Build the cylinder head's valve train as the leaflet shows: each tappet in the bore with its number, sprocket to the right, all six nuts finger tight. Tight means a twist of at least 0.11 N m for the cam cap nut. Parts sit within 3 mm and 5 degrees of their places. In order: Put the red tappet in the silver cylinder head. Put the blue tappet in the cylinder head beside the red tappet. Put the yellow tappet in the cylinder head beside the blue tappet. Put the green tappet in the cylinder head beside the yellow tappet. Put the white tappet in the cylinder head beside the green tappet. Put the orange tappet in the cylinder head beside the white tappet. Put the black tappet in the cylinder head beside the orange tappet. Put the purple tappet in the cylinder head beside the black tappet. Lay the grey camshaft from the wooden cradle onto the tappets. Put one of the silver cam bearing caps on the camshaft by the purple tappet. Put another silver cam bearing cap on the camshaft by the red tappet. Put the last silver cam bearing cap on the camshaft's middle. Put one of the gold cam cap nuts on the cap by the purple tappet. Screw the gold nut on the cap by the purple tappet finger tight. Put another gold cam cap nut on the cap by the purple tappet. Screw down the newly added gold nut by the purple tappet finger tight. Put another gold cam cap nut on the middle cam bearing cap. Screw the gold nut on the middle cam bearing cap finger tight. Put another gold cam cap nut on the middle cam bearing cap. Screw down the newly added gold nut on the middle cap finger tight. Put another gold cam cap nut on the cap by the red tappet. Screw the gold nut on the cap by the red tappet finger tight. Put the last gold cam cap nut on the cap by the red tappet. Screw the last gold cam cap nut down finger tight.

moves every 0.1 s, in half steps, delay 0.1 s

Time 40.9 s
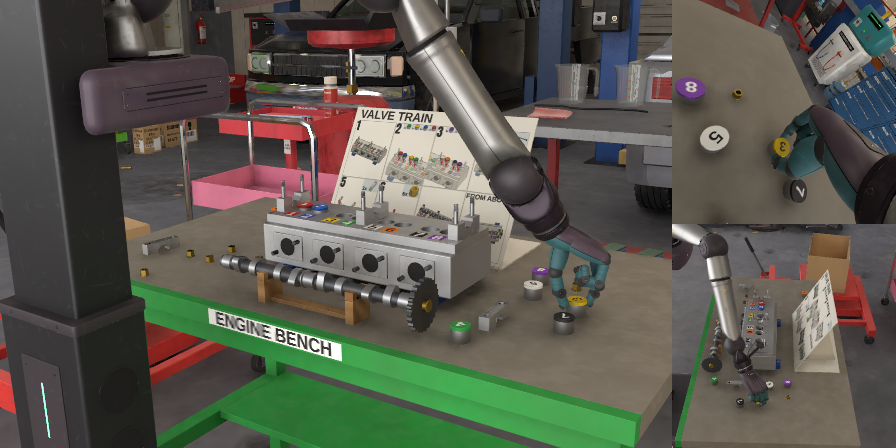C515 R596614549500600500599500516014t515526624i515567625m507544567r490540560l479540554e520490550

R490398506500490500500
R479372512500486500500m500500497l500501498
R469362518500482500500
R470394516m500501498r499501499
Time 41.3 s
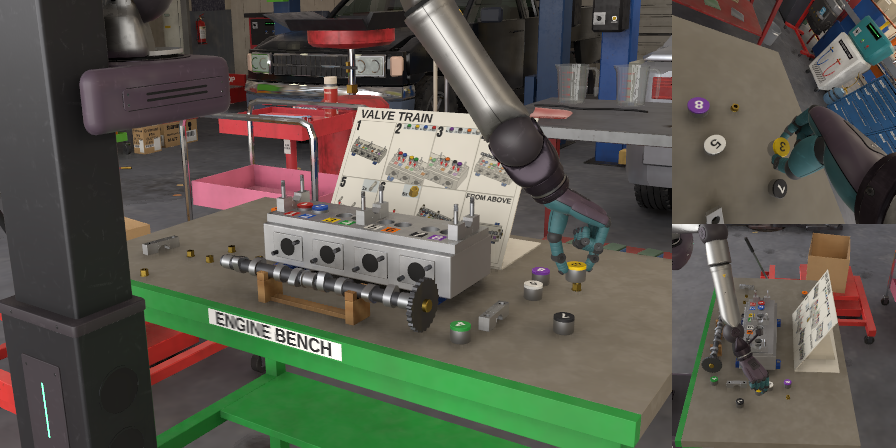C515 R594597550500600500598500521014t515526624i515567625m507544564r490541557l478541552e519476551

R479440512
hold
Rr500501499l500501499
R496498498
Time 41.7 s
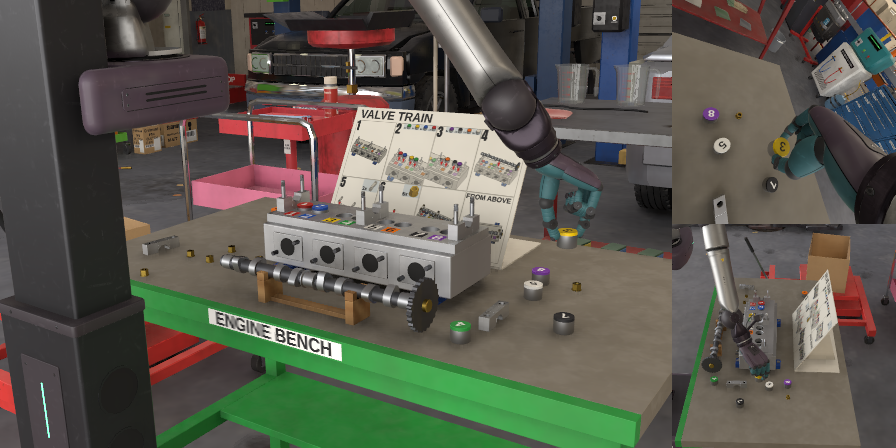C515 R592587552500600500597500526015t515526624i515567625m507545562r490542557l478541551e516463551

hold
R490488502500498500500
R482472509500494500500
R471450519500490500500
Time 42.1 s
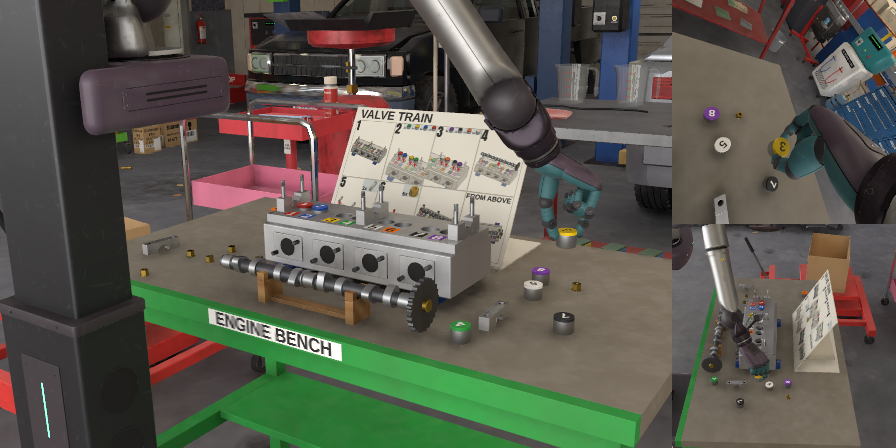C515 R591587552500600500596500526015t515526624i515567625m507545562r490542556l478542551e516463550

R459432524500488500500
R441418538500484500500
R419410551500480500500
R397410568502474501500
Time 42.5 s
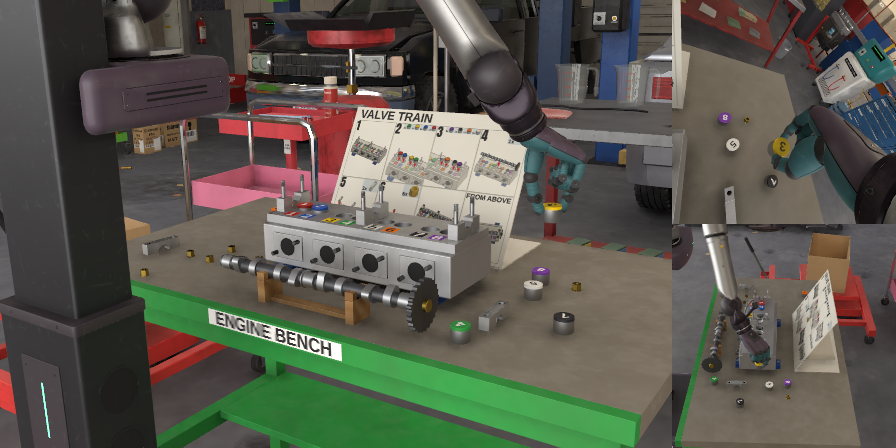C515 R584576557500600500594500533015t515526624i515567625m507545562r490542556l478542551e512453552

R380418579502472501500e427404544
R369434585502470501500
R363452588500470500500
R359468591500470500500
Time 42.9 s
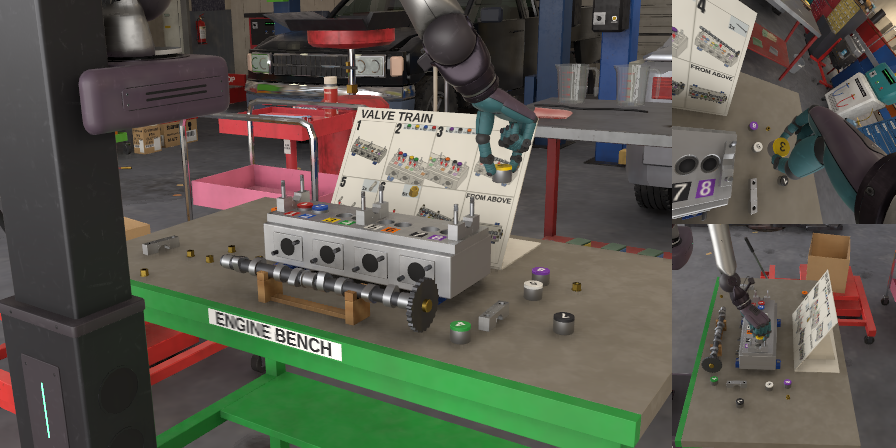C515 R566563570500600500588499548015t515526624i515567625m507545562r490542556l478542551e501437559

R358482593499470502500
R358496593499470502500
R358508593501470503500
R359522591502472501500
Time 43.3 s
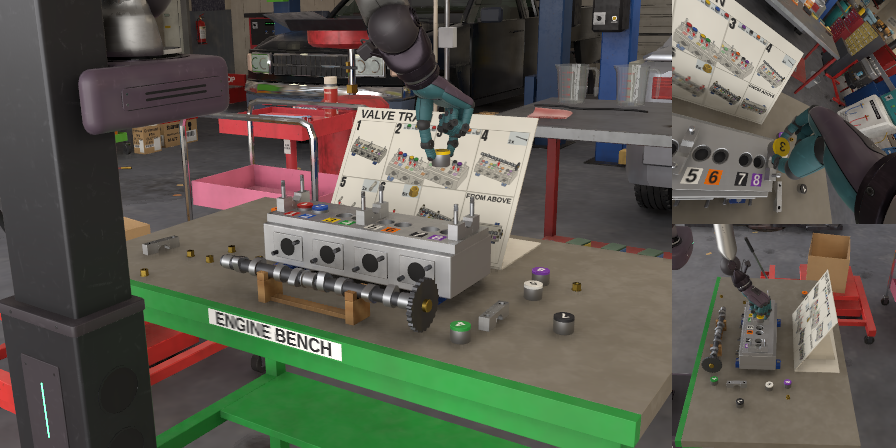C515 R543560585500600500578500562015t515526624i515567625m507545562r490542556l478542551e489428568

R363534588502472501500e448514588
R366548586500474500500
R372562582500476500500
R386574573500478500500
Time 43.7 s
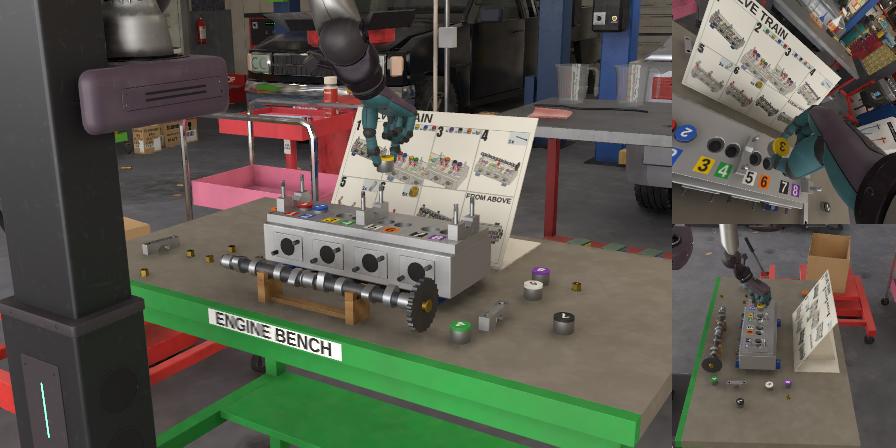C515 R520566600500600500568500574015t515526624i515567625m507545562r490542556l478542551e480430582

R406584559500482500500
R433580541500486500500
R459568524500490500500
R479548510
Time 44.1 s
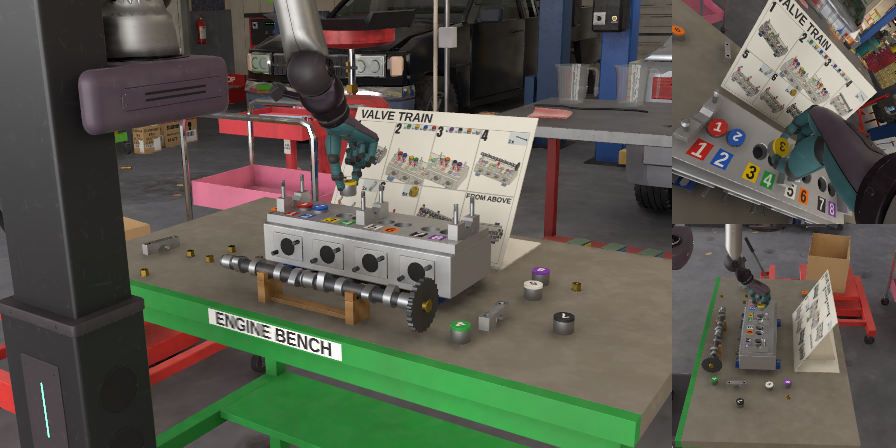C515 R505579610500600500560500580015t515526624i515567625m507545562r490542556l478542551e475441598

R492528503
hold
hold
hold
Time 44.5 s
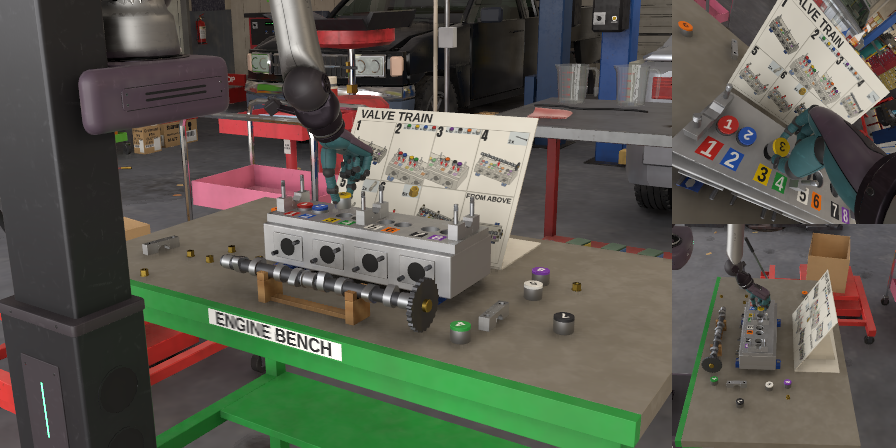C515 R504584611500600500559500581015t515526624i515567625m507545562r490542556l478542551e476448602

hold
hold
R502500496
hold
hold
Rt500509498r500501500
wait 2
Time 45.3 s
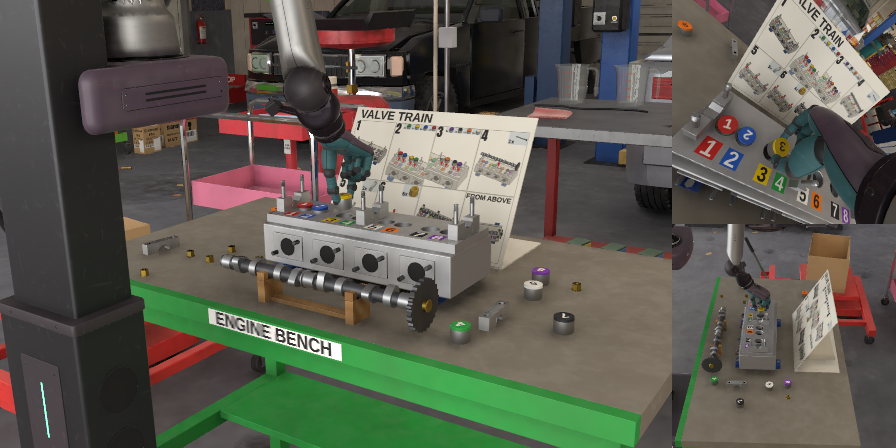C515 R504584611500600500559500581015t515526624i515567625m507545562r490542556l478542551e476448602

R500506496
R499514493
R499522493
R500524496
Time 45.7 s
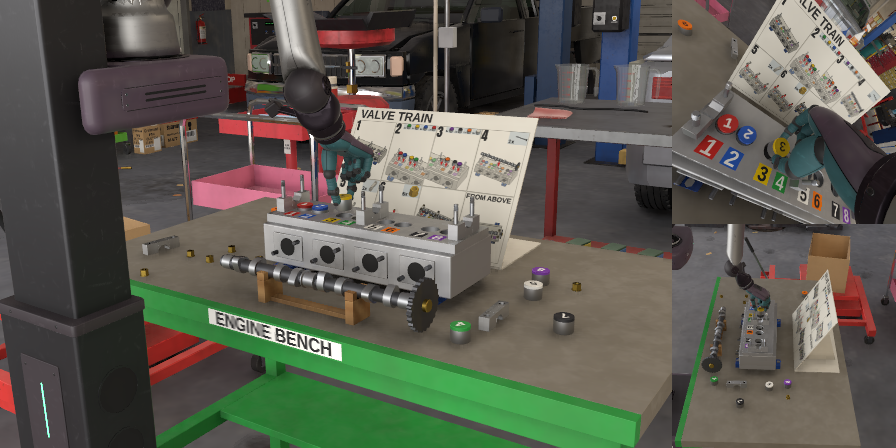C515 R504585611500600500559500581015t515526624i515567625m507545562r490543556l478542551e476449602

R499524497
R499520497
R499514497
hold
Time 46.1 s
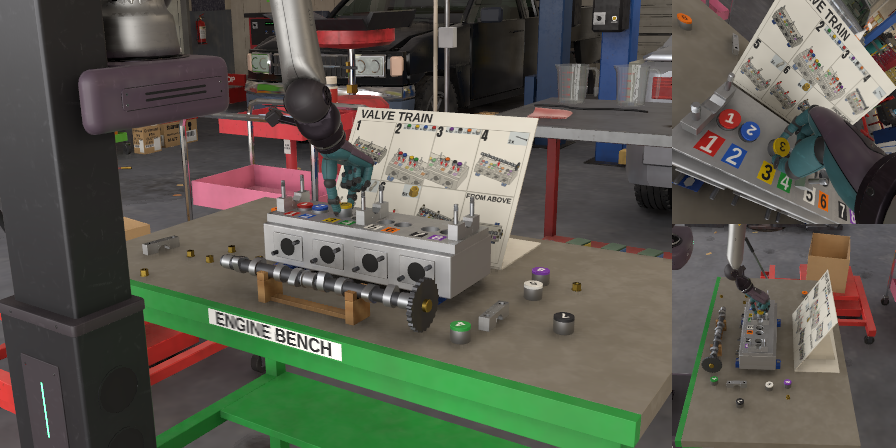C515 R504589611500600500559500581015t515527624i515567625m507545562r490543556l478542551e478453604

hold
hold
Rt500507499i501493499
R501496498t500502500i500498500
Rt500499500i500501500
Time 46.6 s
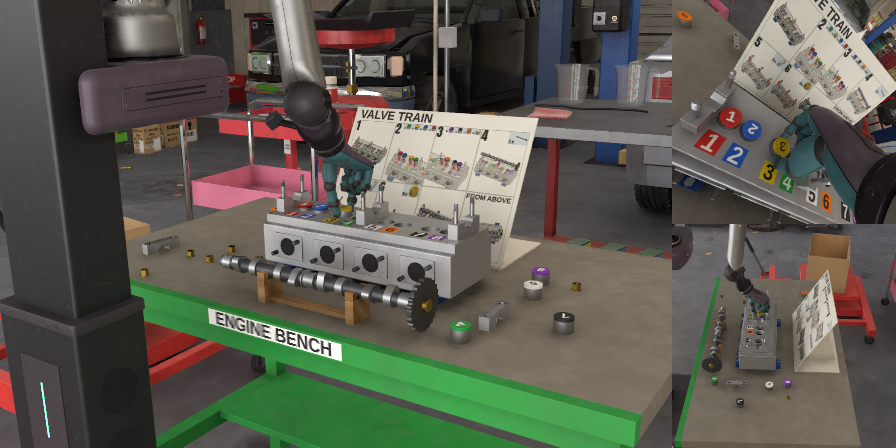C515 R504590611500600500559500581015t515527624i515568625m507545562r490543556l478542551e478454604

Rt500497500i500503500
Rt500495500i500505500
Rt500482500i500517500m500499505r500498504l500498503
Rt500484500i500514500m500498507r500499503l501497505
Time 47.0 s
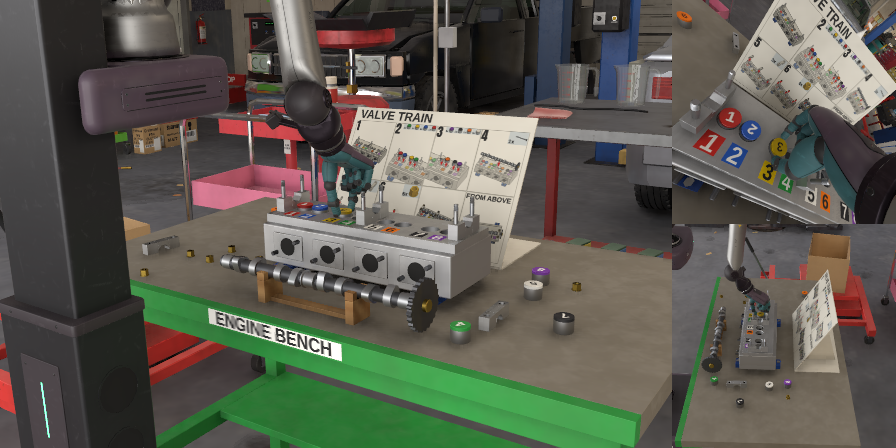C515 R504590611500600500559500581019t515524624i515571625m507545562r490543556l478542551e478454604

Rt500488500m500498508r500498507l501498506
Ri500503500m499500506r500500504
Rm499500505r500500504l500500503
R499496497r500500502
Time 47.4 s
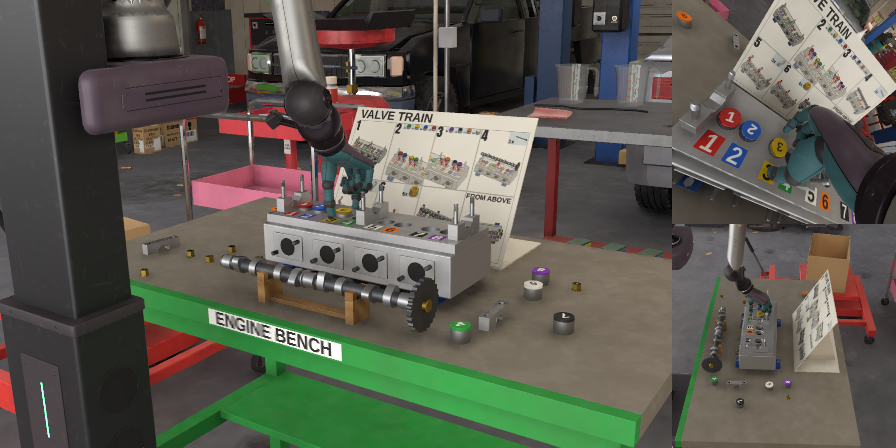C515 R504590611500600500559500581040t515508624i515585625m507543571r490541562l479540556e478454604

R499482497m500500502r500500502l500500502
R500460496500504500500r500500502
R507428486497524496500r500500502e453428488
R514402471495552493500r500499501l501499501e414406489
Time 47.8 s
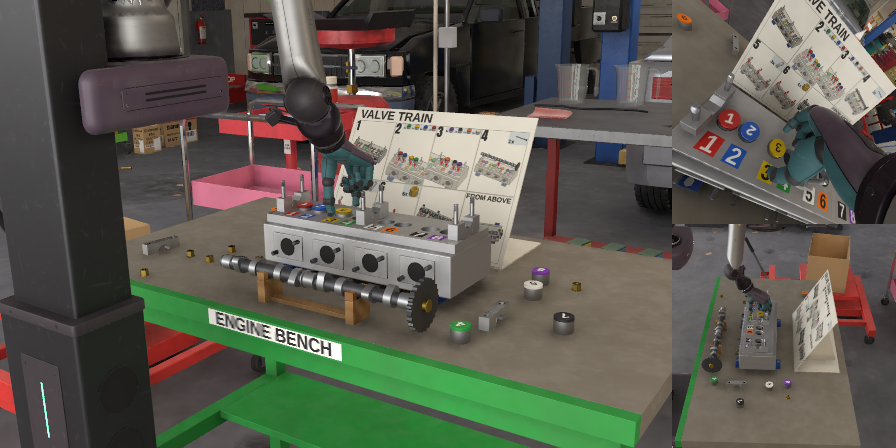C515 R504588611500600500559500581041t515508624i515585625m506543574r490541565l478540559e477451603

R527392444489584490500r500499501e378404498
R537398420485608490500e352424510
R546416402479622492500
R551434398479626494500
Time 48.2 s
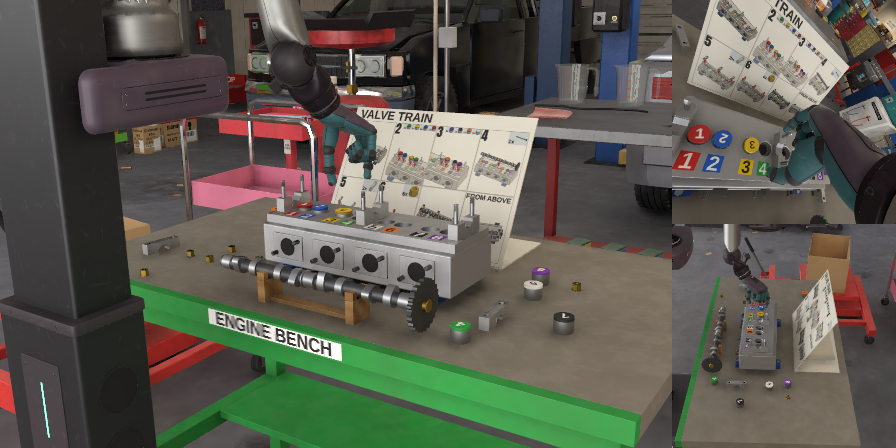C515 R508572603504600494585500553041t515508624i515585625m506543574r490540566l479539560e461437602

R552450399479628497500
R554458404480626499500e359642595
R558466406480626504500e425668588
R560474400479626505500e509660567
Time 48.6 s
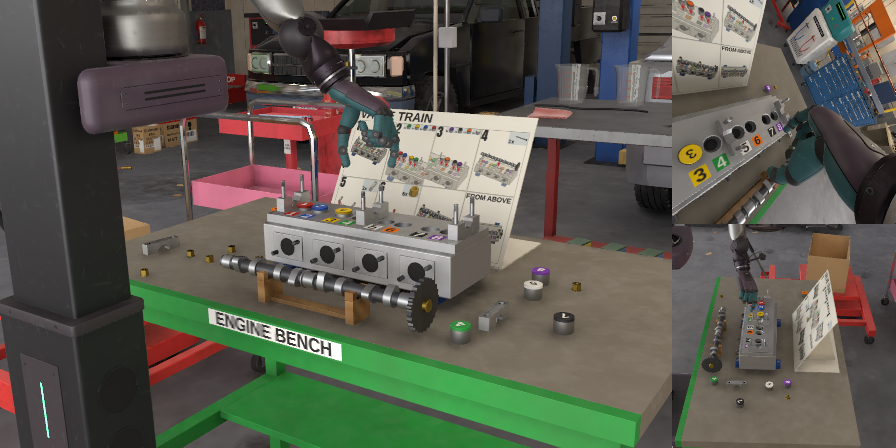C515 R516563585495598482599501483041t515508624i515585625m506543574r490540566l479539560e436445613

R566486390479628510500e592640543
R568498380481628515500e657620515
R570512372487628518500
R569526365490624520500
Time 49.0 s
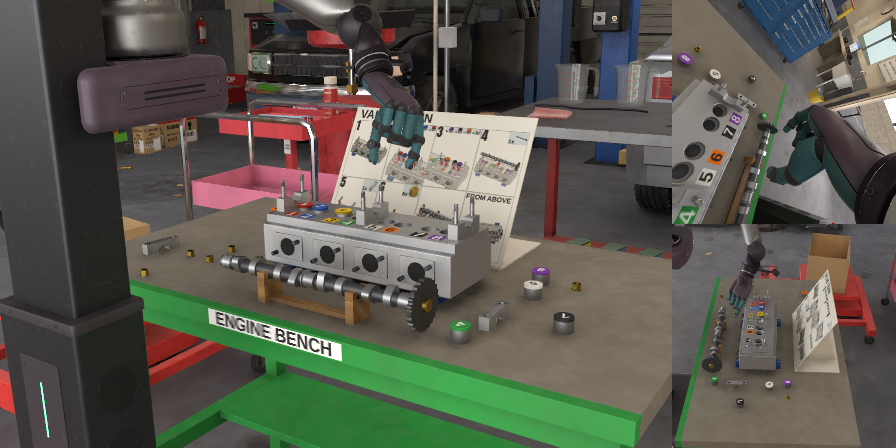C515 R526560569476595482563501422041t515508624i515585625m506543574r490540566l479539560e444468622

R569546360493610519500
R566566363496588516500
R560590374499556511500
R552608390e618588406
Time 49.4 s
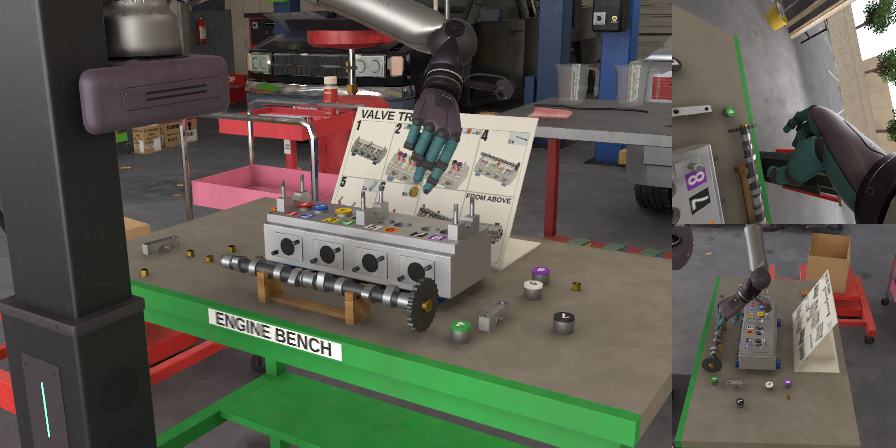C515 R537566548460591499503500400041t515508624i515585625m506543574r490540566l479539560e481482611

R542626411501510503500e582600420
R532638431500502500500
R521640453
R513632469
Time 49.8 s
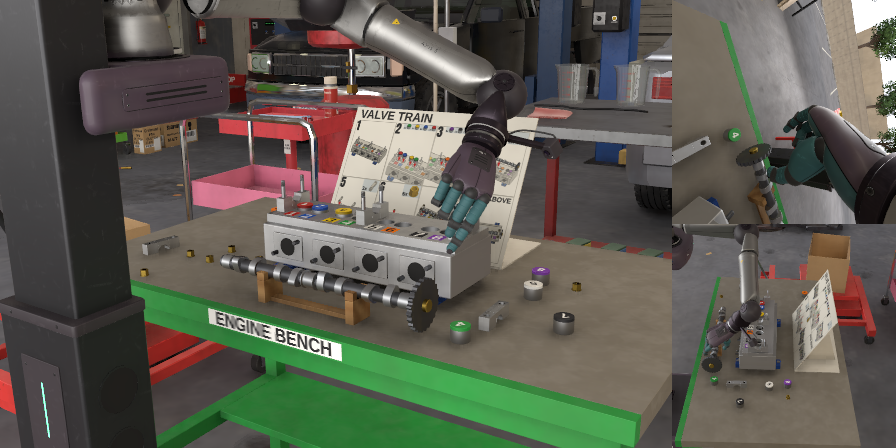C515 R545586532457590504490500401041t515508624i515585625m506543574r490540566l479539560e498497596

R506606483
R500578491
R499546497
hold
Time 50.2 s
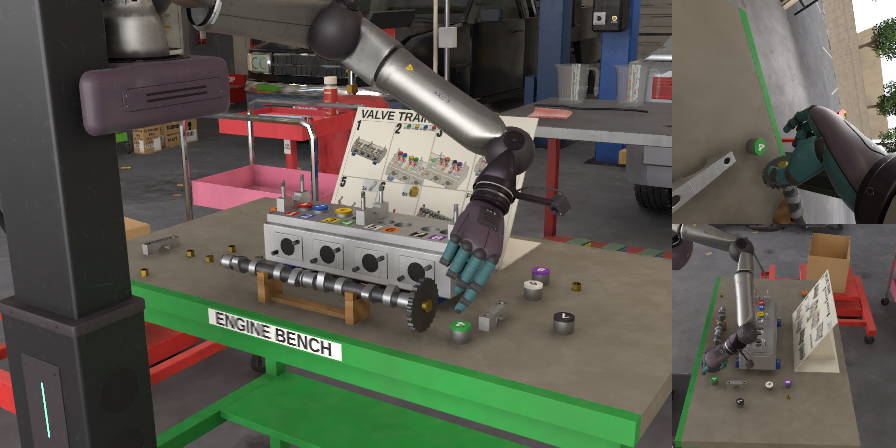C515 R547605528457590504490499400041t515508624i515585625m506543574r490540566l479539560e502510588

R498506499
hold
hold
hold
hold
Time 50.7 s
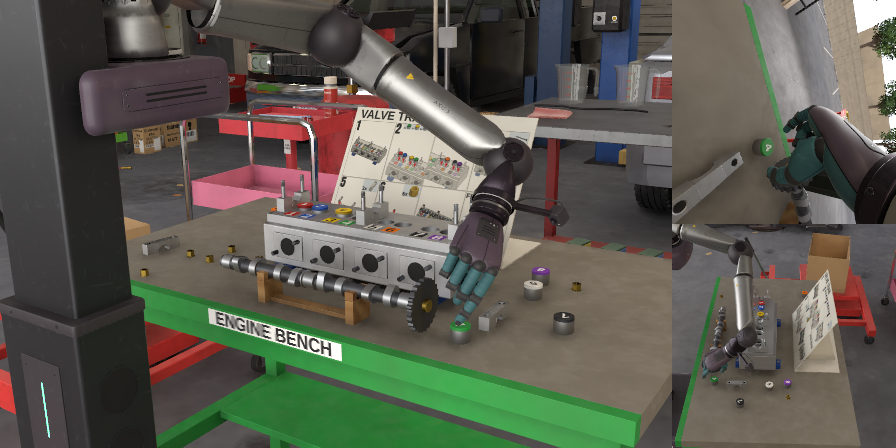C515 R547608528457590504490500400041t515508624i515585625m506543574r490540566l479539560e502512587

hold
hold
R497498501
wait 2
R498512499t500505500i500495500
R501526498
R501538498
R501538498t500504500i500495500
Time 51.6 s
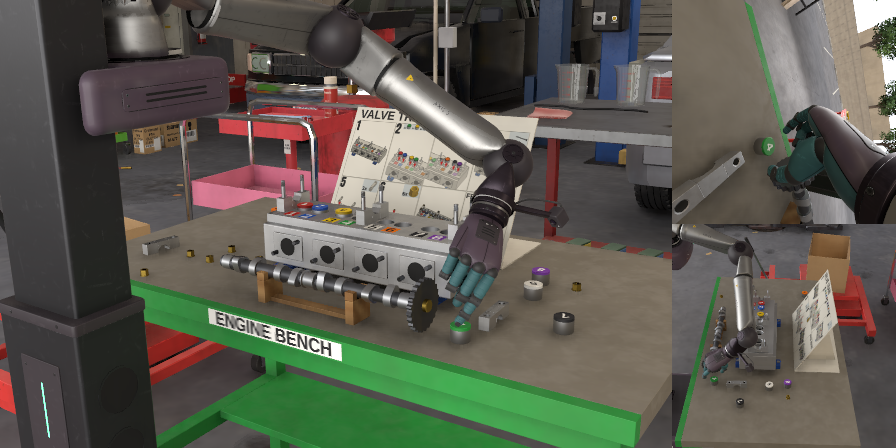C515 R547609528457590504490500400036t515511624i515582625m506543574r490540566l479539560e502513586

R498528499
R498516499t500503500
Rt500501500i500498500
Rt501505499i501493499m500500499r500500499l500501499
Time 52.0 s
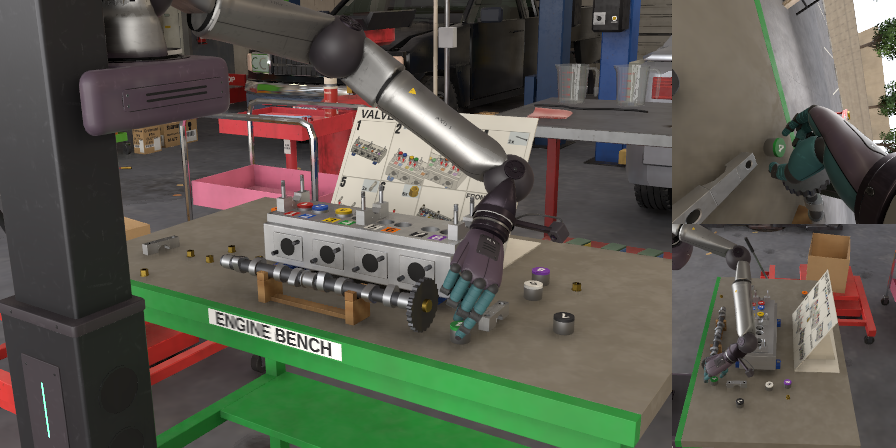C515 R547615528457590504490500400031t515515624i515577626m506543574r490540566l479539560e503516584

Rt500502500i500497500m500501500r499500500
Ri500501500m500500501r499500500l500501500
Rm500500501r500500501l500500501
hold
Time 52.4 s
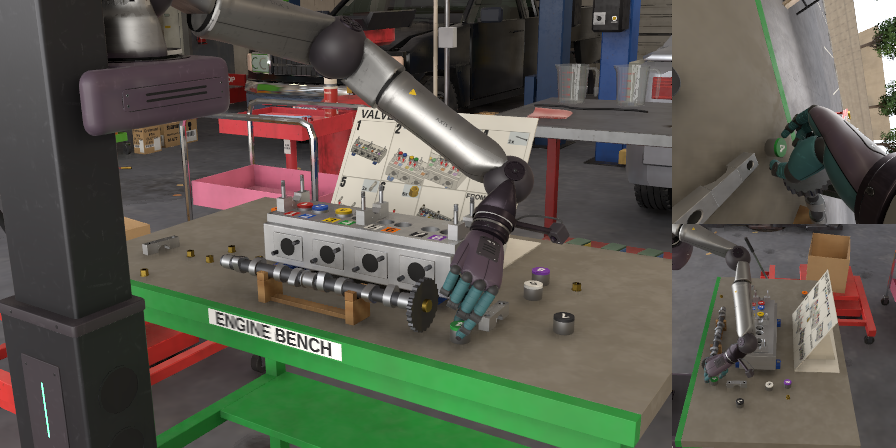C515 R547615528457590504490500400026t515517624i515574625m506544574r490540566l479539559e503516584

R498500499t500511500i500489500
Rt500504500i500496500m500500499r500500499l500500499
Rt501508499i501492499m500500497r500500497l500500498
R498500499t500504500i500495500m500501500r500500499l500499500
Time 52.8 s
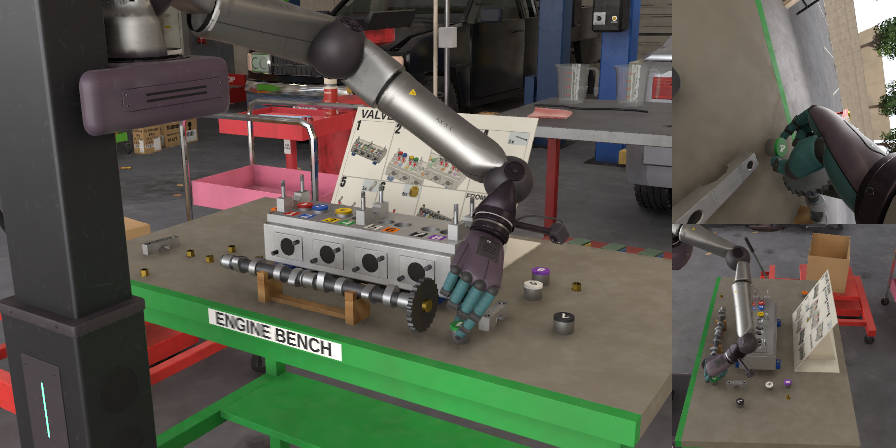C515 R547615528457590504490500400018t515523624i515570626m506543574r490540566l479539559e503516584

Rt500503500m500500501r500500501l500500501
Rt500498500i500501500
Rt500503499i500497498m500500499r500500499l501500499
Rt501508498i501493497m500500497r500500497l501500497
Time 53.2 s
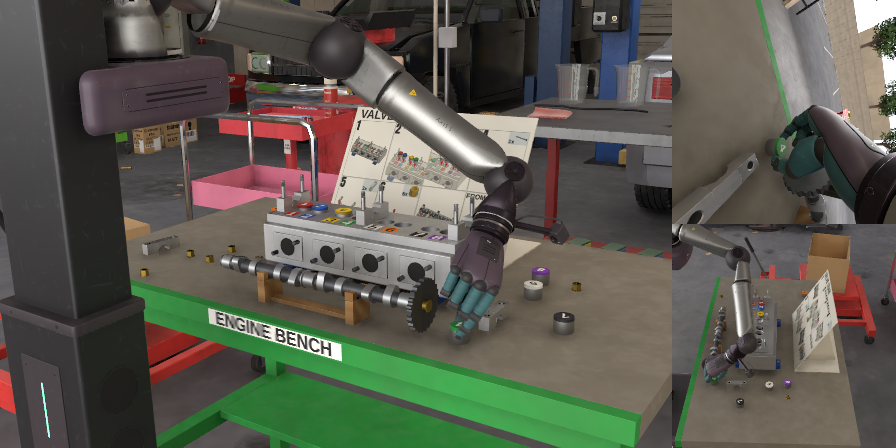C515 R547615528457590504490500400017t515524624i515568626m506543574r490540566l478539560e503516584

Rt501509498i501491498
Rt501509498m500500497r500500497l501500497
R498490499m500500497r500500497l501500497
R498472499500498500500t501509498i501491498m500500497e493488514
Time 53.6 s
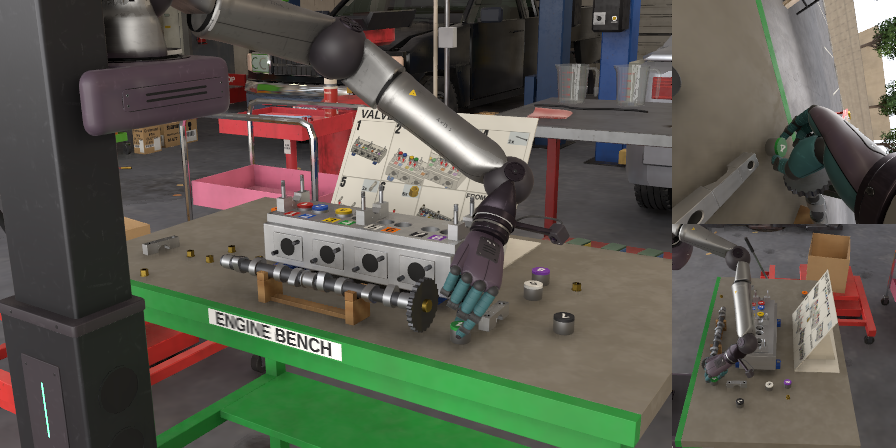C515 R547615528457590504490500400014t515526624i516567625m506544571r490540563l479539556e503516584

R497446501500490500500m500500497r500500497l500500498
R496420504500478500500m500500497r500500497l500500498
R494392513500462500500
R490370520500446500500t500509498m500500497r500501498l500501498
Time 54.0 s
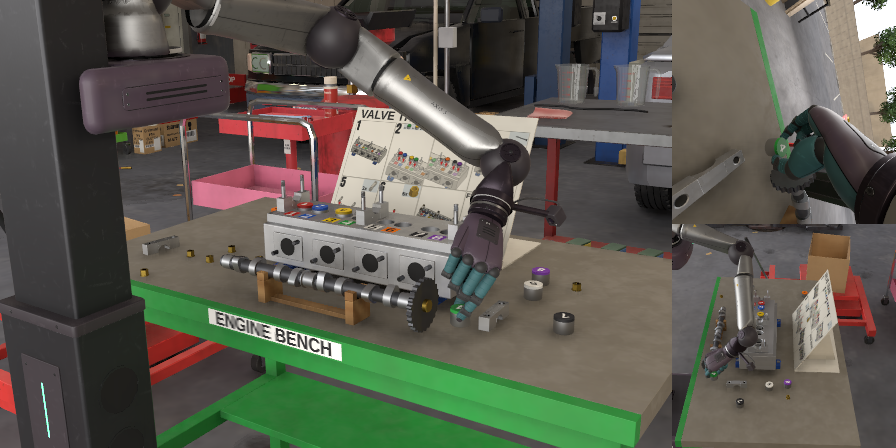C515 R547606528457590501497500400014t515526624i516567625m506544567r490540559l479539554e501512588

R487380522500448500500e440416586
R488422514500464500500e451448558
R493464505m500501498r499501499l500501499e476480526
hold
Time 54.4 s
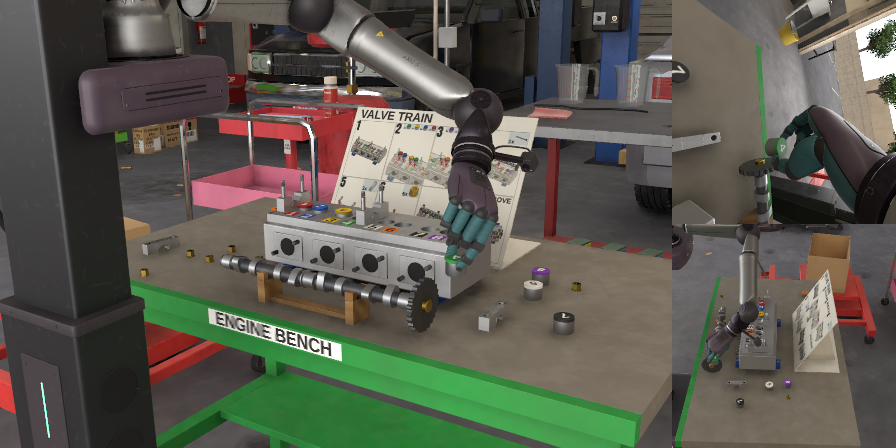C515 R545589531459591490523500403014t515526624i516567625m506544564r490541558l479540552e492499602

hold
Rr500501499l500501499
R497496501
R495480506500490500500
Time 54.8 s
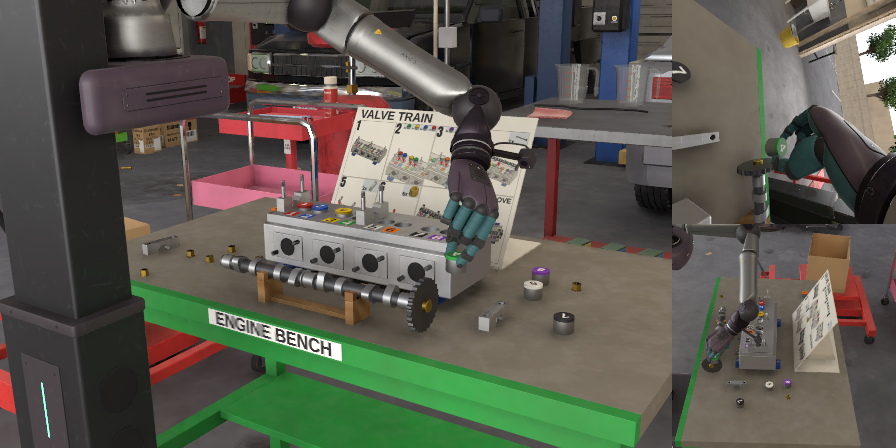C515 R546589531459590490524500403015t515526624i516567625m506545563r490542557l478541551e491498603

R492460516500478500500
R488438525500464500500
R482422536500454500500
R473402554500438500500
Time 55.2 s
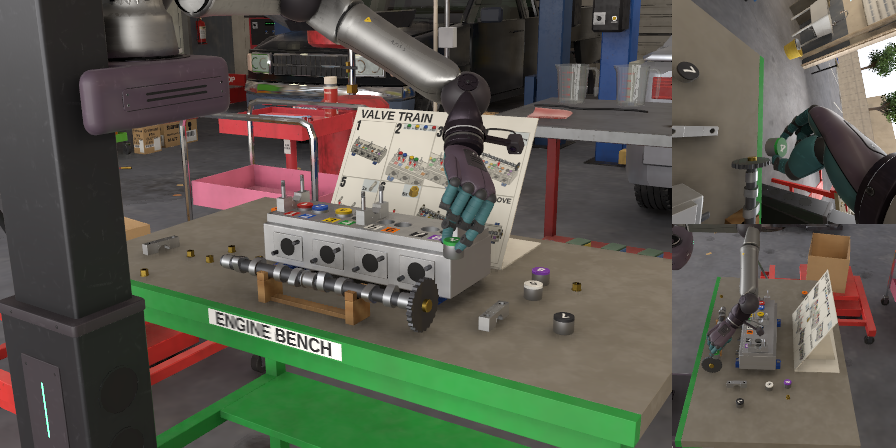C515 R545582533460590485536500407015t515526624i516567625m506545563r490542556l478542551e487494606

R464388573500422500500
R452386592498410499500
R443394606498404499500
R437412618498402499500
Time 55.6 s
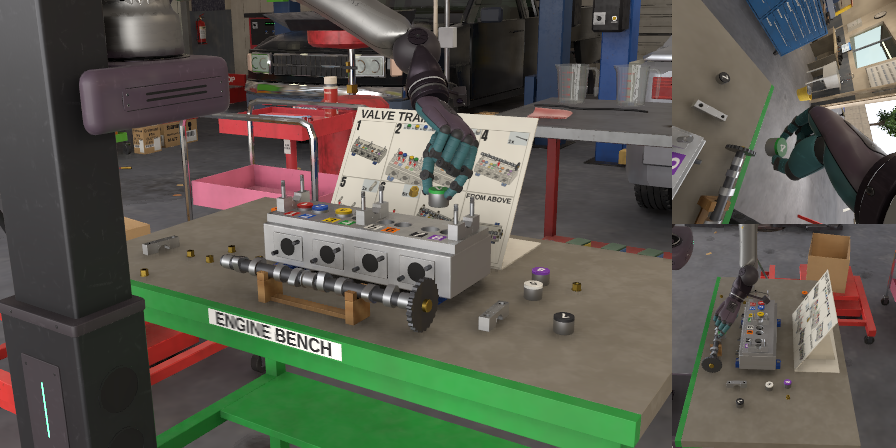C515 R539564545471591469573500431015t515526624i516567625m506545563r490542556l478542551e469476616

R433428627500400500500
R432450634499400502500
R430470637499400502500
R429494639500402500500
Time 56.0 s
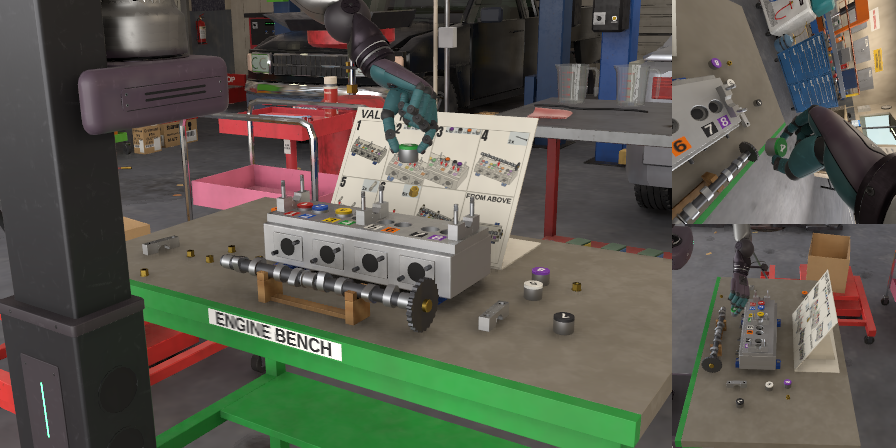C515 R529553566492590458598500482015t515526624i516567625m506545563r490542556l478542551e443454617

R427516638502404501500
R431542631502408501500
R437564623502412501500
R445590607502416501500
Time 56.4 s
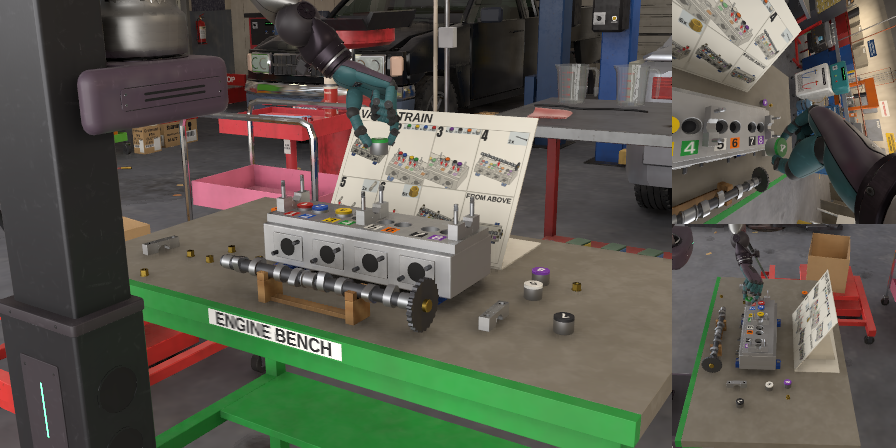C515 R519556589516590459593500536015t515526624i516567625m506545563r490542556l478542551e430442611

R454608589502422501500
R464616563502434501500
R476612539502448501500
R488592516504464502500
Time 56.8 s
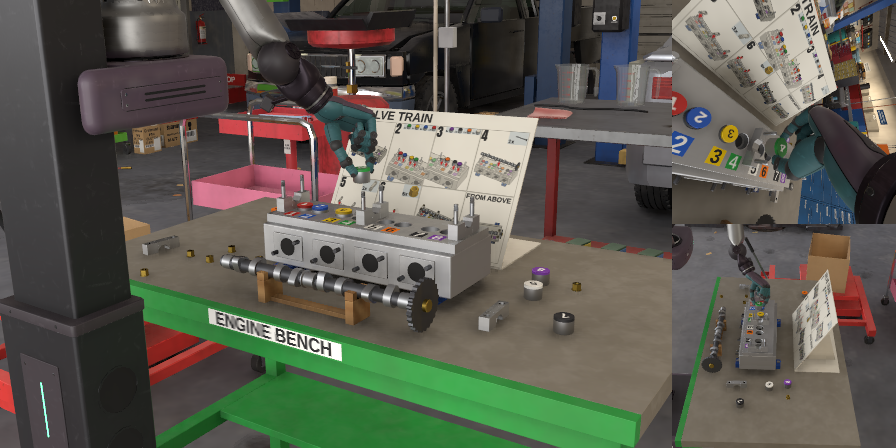C515 R512573604532590469570500572015t515526624i516567625m506545563r490542556l478542551e435449615

R496568504503476504500
R499540497
R502520496502494501500
hold
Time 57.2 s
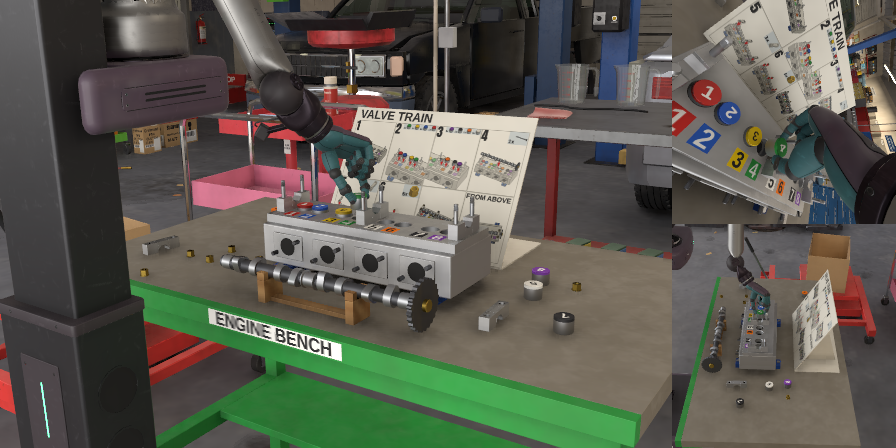C515 R511584606534590475559500581015t515526624i516567625m506545563r490542556l478542551e442460620

hold
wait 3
R502500496
R503502495
hold
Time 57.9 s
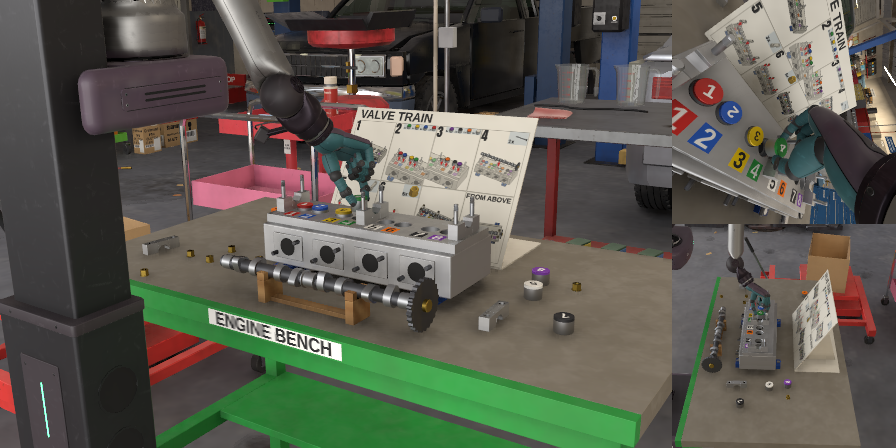C515 R511584606535590475558500581015t515526624i516567625m506545563r490542556l478542551e442461620

hold
hold
R499504497
R500510496
R500518496
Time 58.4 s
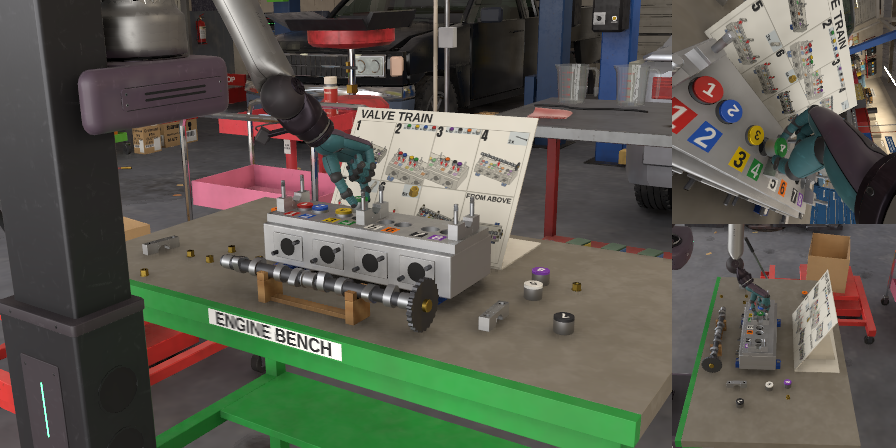C515 R511585606535590475558500581015t515526624i516567625m506545563r490542556l478542551e443462620

R500522496
R499524497
R499520497
R501514498
